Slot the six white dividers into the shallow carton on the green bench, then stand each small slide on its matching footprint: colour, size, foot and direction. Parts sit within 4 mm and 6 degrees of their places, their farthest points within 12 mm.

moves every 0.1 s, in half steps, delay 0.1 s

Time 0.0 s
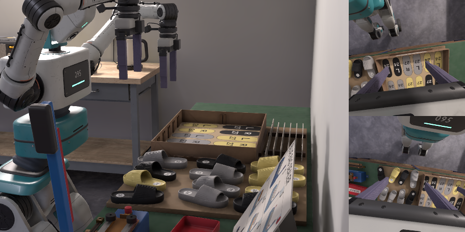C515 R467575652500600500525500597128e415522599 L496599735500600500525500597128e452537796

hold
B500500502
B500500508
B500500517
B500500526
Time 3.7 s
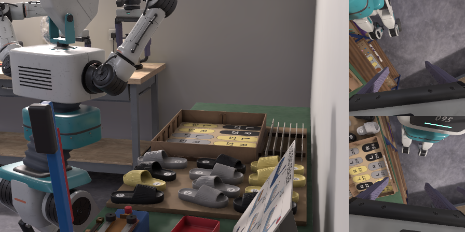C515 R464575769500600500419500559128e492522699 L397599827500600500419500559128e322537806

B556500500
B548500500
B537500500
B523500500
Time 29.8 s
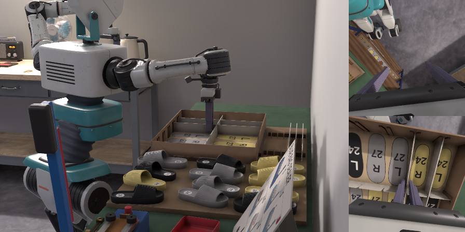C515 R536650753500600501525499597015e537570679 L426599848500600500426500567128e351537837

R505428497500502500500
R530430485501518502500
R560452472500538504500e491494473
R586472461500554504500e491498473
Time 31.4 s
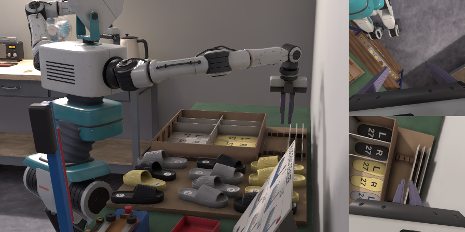C515 R607636721501599512598501480015e537570680 L426599848500600500426500567128e351537837

R512508497
R503500501499500498500
hold
hold
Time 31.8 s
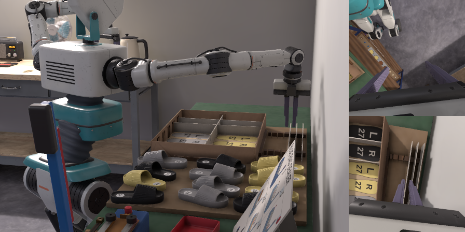C515 R610637720503599512597500475015e538572683 L426599848500600500426500567128e351537837

R500532504
R502562508
R502566508
R501546506500500500485
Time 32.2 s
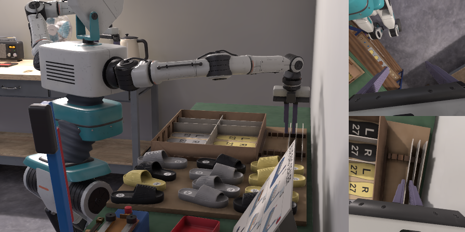C515 R610646721503599511597500475015e539574683 L426599848500600500426500567128e351537837

R500524504
R501508502
hold
hold
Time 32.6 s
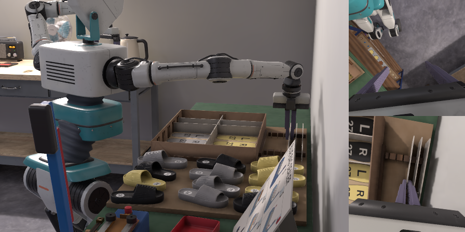C515 R610650722503599511597500475002e539577685 L426599848500600500426500567128e351537837

hold
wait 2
R500474500
R500446500
R500420500
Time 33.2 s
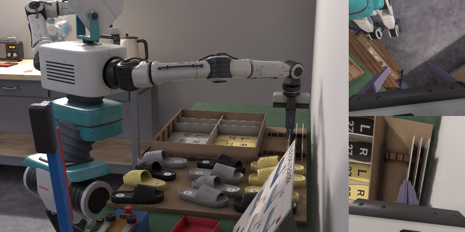C515 R610649722503599511597500475002e539576684 L426599848500600500426500567128e351537837

R494412501500504500500
R470428504500522500500e489462465
R442452508498540501500
R418474511499556503500
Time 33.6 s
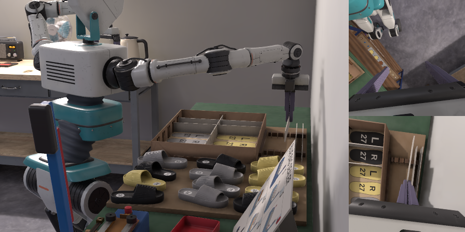C515 R607632722505599511595499468002e537569681 L426599848500600500426500567128e351537837

R403488513499568503500
R392498514499574503500
R386500516500578504500
R383500518499582505500
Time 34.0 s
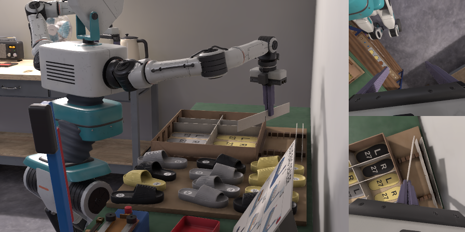C515 R588628725509599507570499428002e532570665 L426599848500600500426500567128e351537837

R382500516499582505500
R382504516500582504500
R382510516500582504500
R399518513499570505500
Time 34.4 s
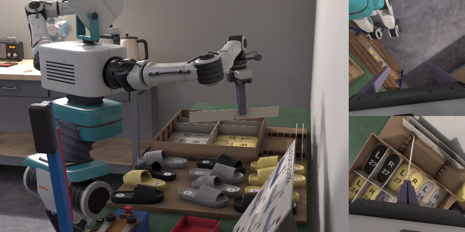C515 R563628729511599502516500401002e529573658 L426599848500600500426500567128e351537837

R424528509500552504500
R456526507500530504500e501496502
R482514501500512504500e499496498
R496502500
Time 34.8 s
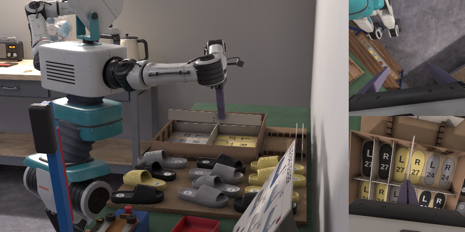C515 R546632731509600498476500403002e529573658 L426599848500600500426500567128e351537837

hold
hold
R501506502
R500516500
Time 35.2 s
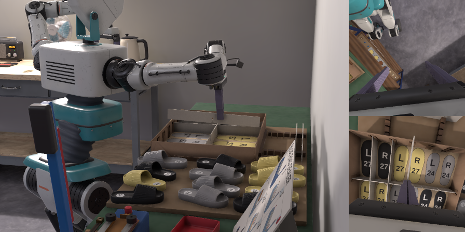C515 R545633731507600498475500403002e529573658 L426599848500600500426500567128e351537837

R502518499
R508512498
R508506498499502498500
R504506500498502497500
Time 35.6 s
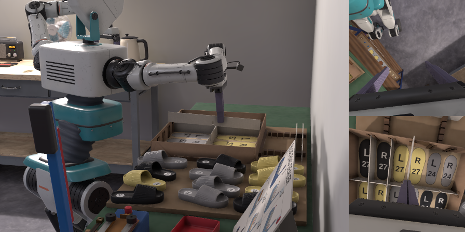C515 R546636731507600498475500403002e529574658 L426599848500600500426500567128e351537837

R500508500500500496500
R500512500500498496500
R497522499
R498532501499500498500
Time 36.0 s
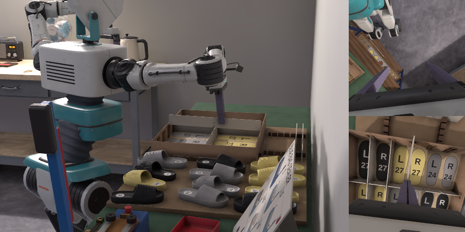C515 R547638731510599497475500403002e529574658 L426599848500600500426500567128e351537837

R498540501
R498546501
R497546499
R497538499
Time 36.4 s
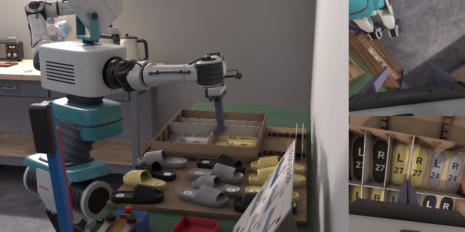C515 R546645731511599497475499403002e529575659 L425599848500600500426500567128e351537837

R497524499
hold
R499510498
hold
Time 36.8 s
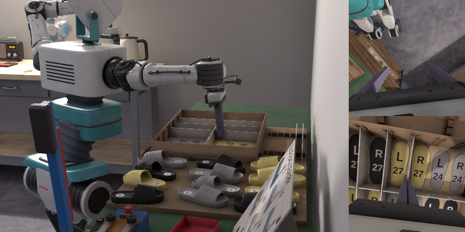C515 R546649731511599497475500403002e530576659 L425599848500600500426500567128e351537837

R499510498500500500513
R499508498
R499502498
R500500500
hold
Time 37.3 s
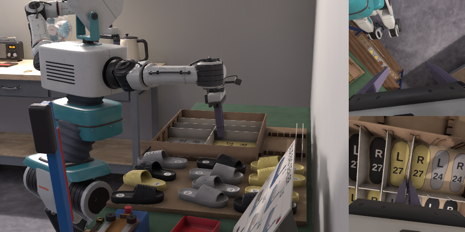C515 R546650731511599497475500403015e529576658 L425599848500600500426500567128e351537837

R498498501
hold
hold
hold
R497464502
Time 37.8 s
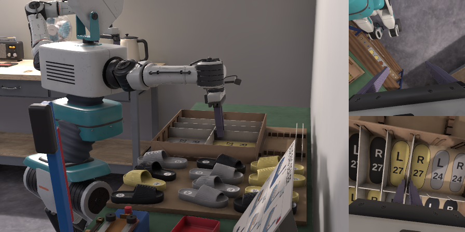C515 R546649731511599497475500403015e529576659 L426599848500600500426500567128e351537837

R498430501500504500500
R525430499499518503500
R559450498501536506500
R588470495502552508500
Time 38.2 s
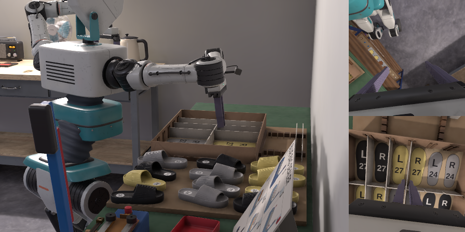C515 R548638731511599496469500405015e529574659 L425599848500600500426500567128e351537837

R603484490504562507500
R608492483506568506500
R607496477509570507500
R607496470507570505500
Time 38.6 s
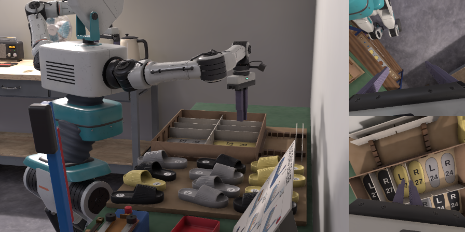C515 R568634729502600497432499427015e532571664 L426599848500600500426500567128e351537837

R606498459508570502500e510490524
R601498450510570501500e507492519
R597498441510570501500
R593504434509568499500
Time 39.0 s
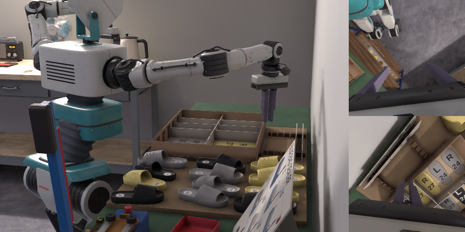C515 R591633720498600504404499471015e534570670 L426599848500600500426500567128e351537837

R588510432508564498500
R569522443505552497500
R548528460502536496500
R525520479501518497500
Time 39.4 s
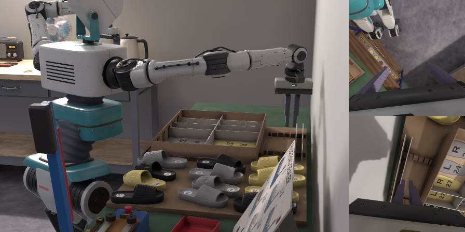C515 R608635707500599511401499517015e536571676 L426599848500600500426500567128e351537837

hold
hold
R502500499
hold
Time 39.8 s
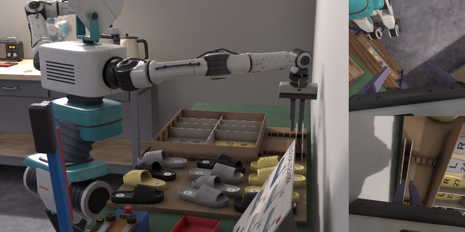C515 R611637704502599511403499525015e537572678 L425599848500600500426500567128e351537837

hold
R500534504
R502564508
R502564508
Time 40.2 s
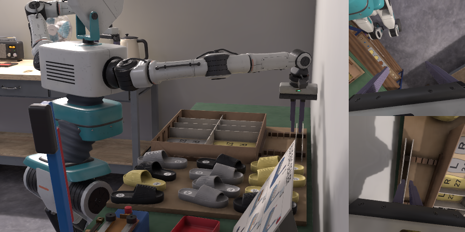C515 R611640705503599511403500525015e537573678 L425599848500600500426500567128e351537837

R501544506502500499485
R500524504
R501510502
hold
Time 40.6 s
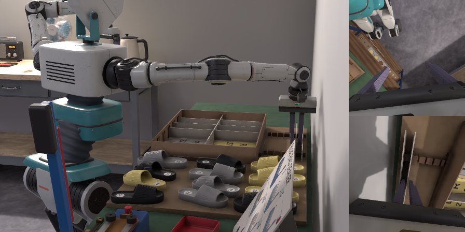C515 R612650706503599512403500525015e538577678 L425599848500600500426500567128e351537837

hold
hold
R499474498
R500446500
